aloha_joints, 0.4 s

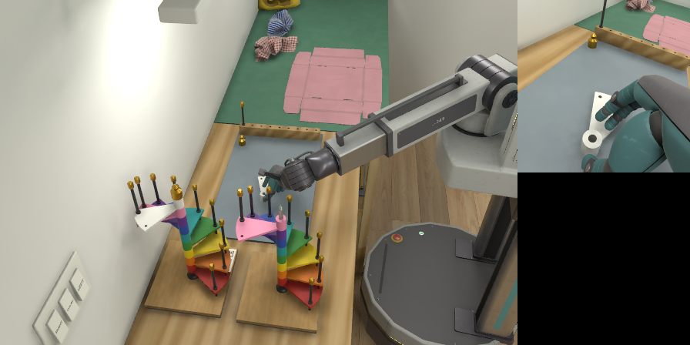R joints -40 80 123 -44 -83 136, 620 294 869, 43 8 -90, 17 -99 0, 41, tips 15 20 122, 24 77 123, 7 74 123, -8 32 78, -18 32 70. Torso joints 648. Base. Camera 290 1380 1966, 23 -71 -67, -96 -27 -4
[-0.705, 1.396, 0.123, -0.774, -1.451, 2.382, 0.44, 0.015, 0.020, 0.122, 0.024, 0.077, 0.123, 0.007, 0.074, 0.123, -0.008, 0.032, 0.078, -0.018, 0.032, 0.070, 0.648, 0.000, 0.000, 0.000]

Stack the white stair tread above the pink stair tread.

[-0.697, 1.373, 0.133, -0.776, -1.427, 2.393, 0.30, 0.015, 0.025, 0.122, 0.024, 0.066, 0.123, 0.007, 0.066, 0.123, -0.008, 0.031, 0.077, -0.018, 0.032, 0.071, 0.648, 0.000, 0.000, 0.000]
